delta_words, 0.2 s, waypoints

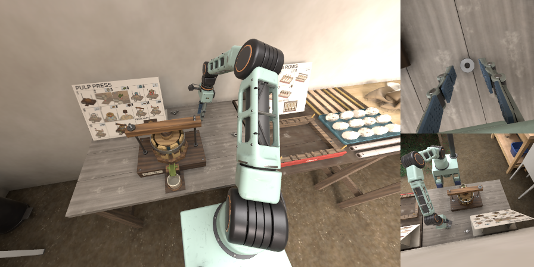R 2 615 654, -17 99 -3, -19 0 98, 48. Base. Camera 668, 0 78 63, 100 0 0

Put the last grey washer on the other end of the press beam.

R right 1 down 7 near 1 B500500500
